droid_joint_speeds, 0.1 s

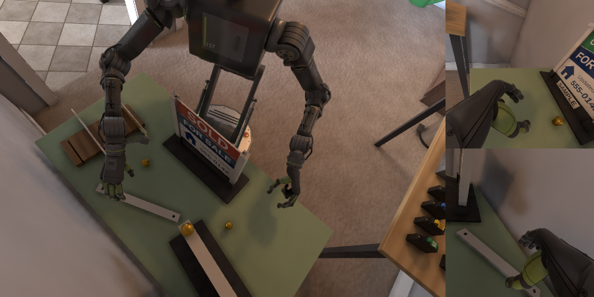R joints 52 30 -54 79 40 -49 31, 639 -128 129, 15 17 -97, 95 23 19, 80, tips 15 -1 124, 21 94 125, 4 94 125, -12 95 121, -27 96 107. L joints -20 37 13 116 20 -44 97, 457 392 116, 67 -47 -57, -48 -86 14, 47, tips 15 -16 124, 24 -78 126, 6 -78 125, -10 -40 66, -21 -39 59. Torso joints 362. Base. Camera 756 210 961, -43 -8 -90, -38 92 10

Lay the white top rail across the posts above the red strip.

[0.29, -0.80, -0.22, -1.18, -0.40, -0.28, 0.15, 0.17, 0.000, 0.000, 0.000, 0.000, 0.000, 0.000, 0.000, 0.000, 0.000, 0.000, 0.000, 0.000, 0.000, 0.000, 0.000, -0.01, 0.00, 0.00, 0.01, 0.00, 0.00, 0.00, 0.51, 0.000, 0.000, 0.000, 0.000, 0.000, 0.000, 0.000, 0.000, 0.000, 0.000, 0.000, 0.000, 0.000, 0.000, 0.000, 0.000, 0.000, 0.000, 0.00]
